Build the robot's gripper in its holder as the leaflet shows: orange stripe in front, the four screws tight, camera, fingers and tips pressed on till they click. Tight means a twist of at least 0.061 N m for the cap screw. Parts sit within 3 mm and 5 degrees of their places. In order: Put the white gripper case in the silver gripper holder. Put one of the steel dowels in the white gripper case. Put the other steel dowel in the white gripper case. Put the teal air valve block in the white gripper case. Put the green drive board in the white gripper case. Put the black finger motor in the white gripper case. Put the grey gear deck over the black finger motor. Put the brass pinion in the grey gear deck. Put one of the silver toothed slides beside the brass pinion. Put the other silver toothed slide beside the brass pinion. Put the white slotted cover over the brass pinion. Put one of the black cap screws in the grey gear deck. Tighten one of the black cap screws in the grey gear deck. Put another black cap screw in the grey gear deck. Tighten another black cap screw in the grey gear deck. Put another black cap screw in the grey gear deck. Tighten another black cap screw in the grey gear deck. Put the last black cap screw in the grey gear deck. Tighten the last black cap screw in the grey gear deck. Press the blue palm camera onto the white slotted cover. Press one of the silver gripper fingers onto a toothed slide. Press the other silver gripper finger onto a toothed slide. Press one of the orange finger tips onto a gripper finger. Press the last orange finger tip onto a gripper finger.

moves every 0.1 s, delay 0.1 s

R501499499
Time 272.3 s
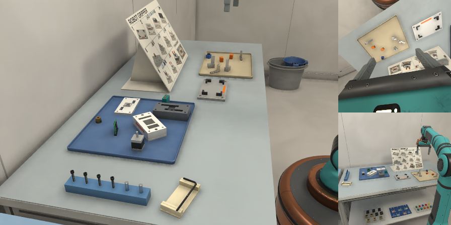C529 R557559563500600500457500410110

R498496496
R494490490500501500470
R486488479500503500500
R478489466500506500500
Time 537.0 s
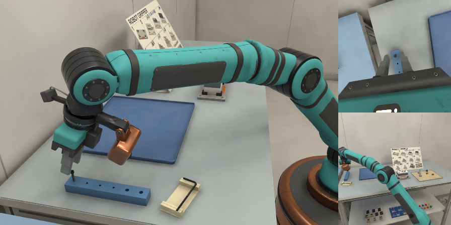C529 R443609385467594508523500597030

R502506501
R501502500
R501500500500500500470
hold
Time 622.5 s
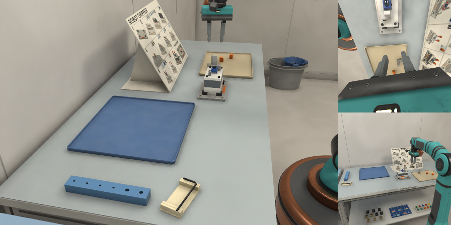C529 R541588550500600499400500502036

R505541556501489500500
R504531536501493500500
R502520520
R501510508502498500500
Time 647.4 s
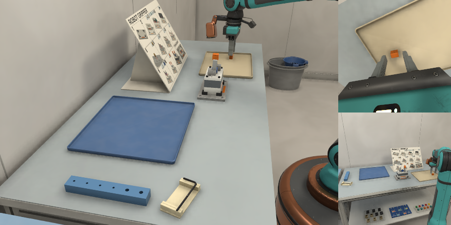C529 R568618602500600500467500406044

R500508499
R500503499500500500460
R501500499500500500460
R501498499500500500460
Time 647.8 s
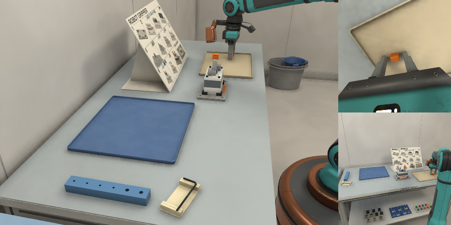C529 R568623602500600500467500406041

hold
hold
R500499499
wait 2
R498493493501503500500
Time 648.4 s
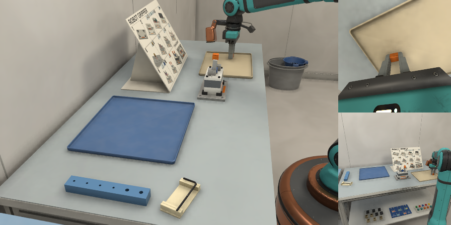C529 R568623602500600500467500406021

R495486485500506500500
R490472470500513500500
R485460457500519501500
R479447442500525501500
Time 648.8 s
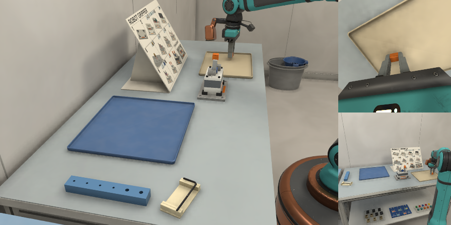C529 R567619598500600500460500408021

R476439432500529501500
R473434426500532500500
R473435425499533500500
R473442425499533500500
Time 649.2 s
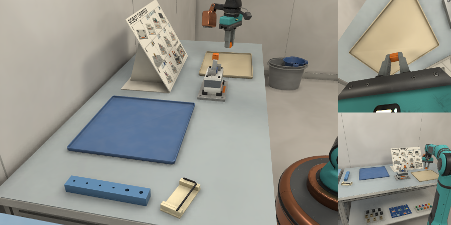C529 R559599576500600501432501426021

R473452425499533500500
R473467425499533500500
R473480425499533501500
R473492426499533501500
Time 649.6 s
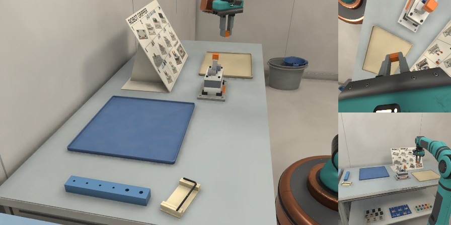C529 R551581550500600501409501459021

R473497426499533501500
R474499430499531500500
R476501435499529500500
R481507449499523500500
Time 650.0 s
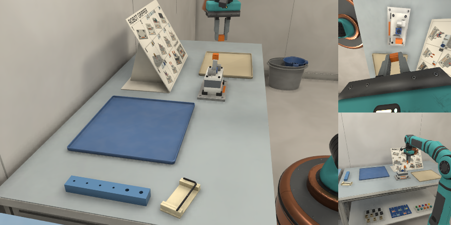C529 R542579524500600501400500498021

R487513463499517500500
R493515479
R497514490499504501500
R500508497
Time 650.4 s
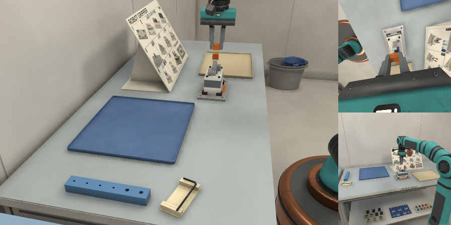C529 R537583509500600501402500521021

hold
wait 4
R501499501
hold
hold
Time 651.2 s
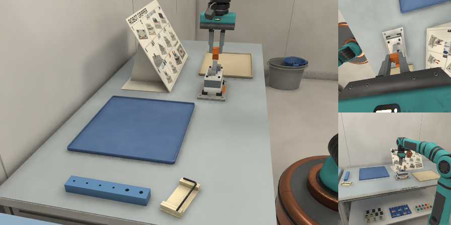C529 R537585508499600500402499521021

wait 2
R502501500500501500500
R502504501500501501500
R502505501499501502500
R502505500499501502500
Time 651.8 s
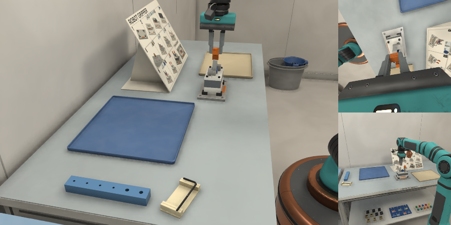C529 R537586508499600500402499522021

R502504500499501502500
R501505500500501502500
R501505500500501502500
R502505500500501502500
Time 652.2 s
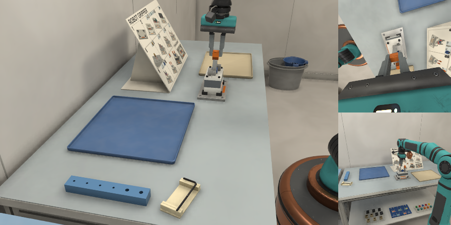C529 R537588509497600499403497523021

R502505500
R501505501
R501505500
R501505500
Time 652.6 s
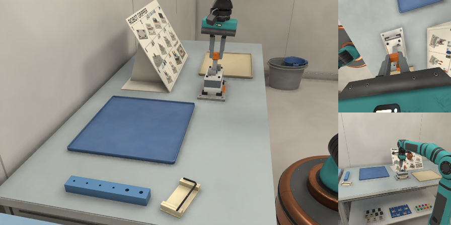C529 R537590509495600499403496524021

R501505500
R501506500
R500506500
R500507500
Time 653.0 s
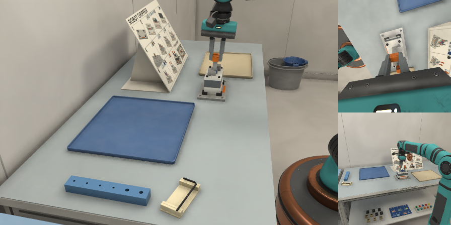C529 R537592509495600499403496524021

R500507500
R501507500
R501507500
R501508501
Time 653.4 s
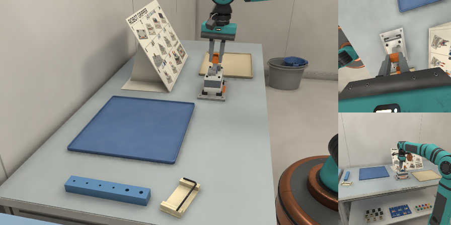C529 R537594509495600499403495524021

R500509501
R500511501
R500512500
R500512500
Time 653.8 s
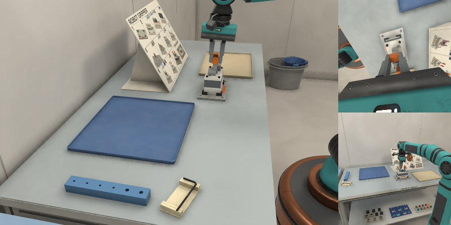C529 R537594509495600499403495524021

hold
hold
R500504501500500497500
R499500501499499495500
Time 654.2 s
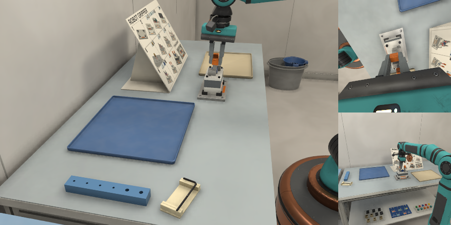C529 R537595509495600499403495524021

R499498501
R500497500
R502497500
hold
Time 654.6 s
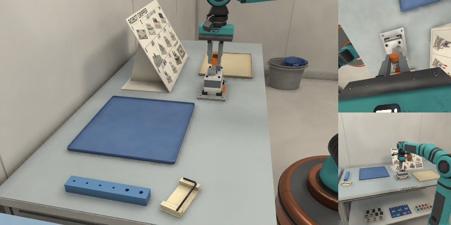C529 R536595509499600498403500523021

hold
hold
hold
R499499500499500495500
R497499500498500492500
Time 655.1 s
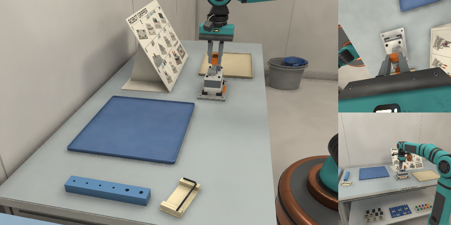C529 R537595509499600498403500523021

R496500500498500492500
hold
hold
R501500500500500500514
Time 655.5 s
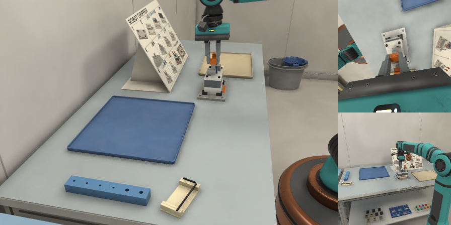C529 R535595509507600497403508523021

hold
hold
hold
R501498500
R501493500
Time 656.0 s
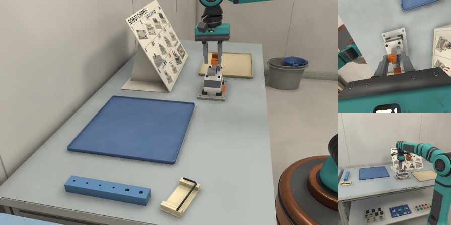C529 R535595509507600497403508523035

R501486500
R501471498500500501500
R500459494501500502500
R499451486502500503500
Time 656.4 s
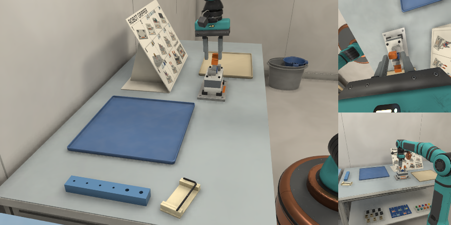C529 R535589508507600497403507523035

R498452480502500505540
R498463479502500505540
R499475484502500504540
R500487490501499502525
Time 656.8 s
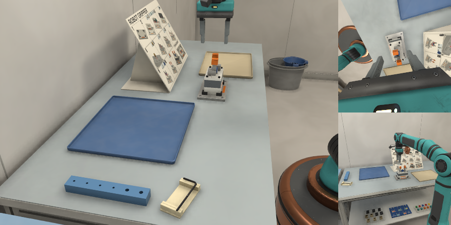C529 R535575503502600499403502523065

hold
hold
hold
hold
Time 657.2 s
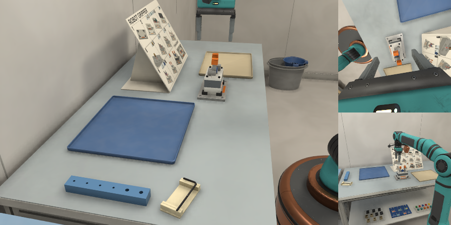C529 R534572500500600500403500523090

hold
hold
hold
hold
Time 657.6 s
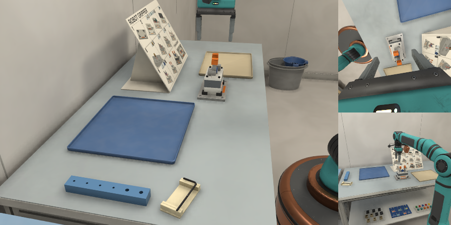C529 R534572500500600500403500523090

hold
hold
hold
hold
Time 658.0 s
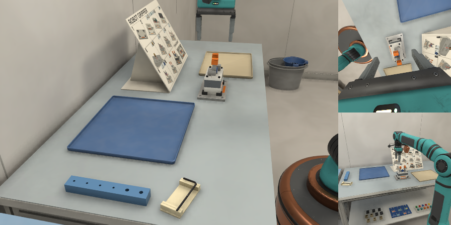C529 R534572500500600500403500523090

done
